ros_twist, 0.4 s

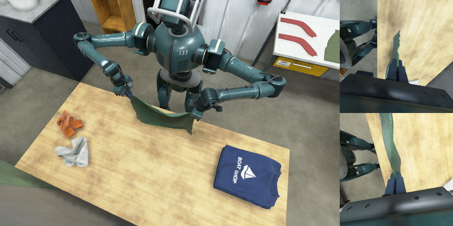R 370 -158 1146, 0 25 -97, 100 0 0, 3. L 367 203 1154, 0 -25 -97, 100 -1 0, 3. Base. Camera 772 259 1936, -43 -19 -88, -36 93 -3

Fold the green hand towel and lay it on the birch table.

right_twist: {linear: {x: 0.001, y: 0.000, z: 0.002}, angular: {x: -0.01, y: 0.00, z: 0.01}}
right_gripper: {position: 0.000}
left_twist: {linear: {x: -0.001, y: -0.001, z: -0.002}, angular: {x: 0.00, y: 0.00, z: 0.00}}
left_gripper: {position: 0.000}
cmd_vel: {linear: {x: 0.000, y: 0.000}, angular: {z: 0.000}}
